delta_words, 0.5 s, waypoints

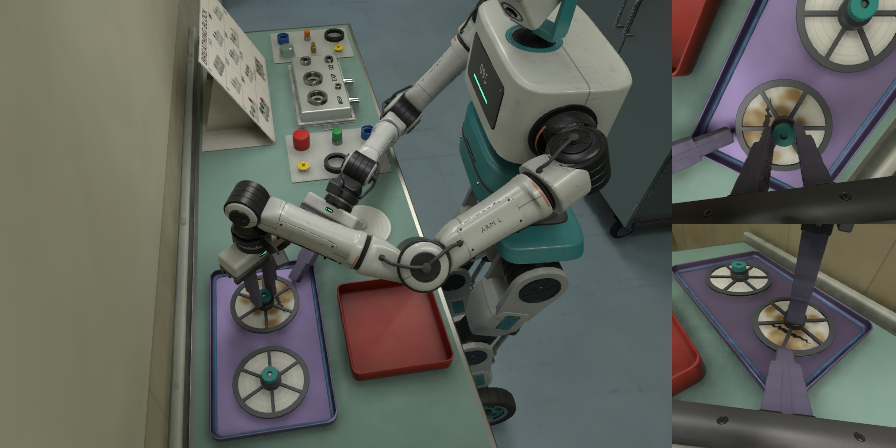R -86 912 670, -51 56 -66, -79 0 61, 0. L -147 892 609, 0 100 0, -68 0 -73, 27. Camera 1813, 0 75 67, 100 0 0

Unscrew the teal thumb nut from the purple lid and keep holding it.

R down 3 away 1 tipaway 0 L ccw 3 open 11
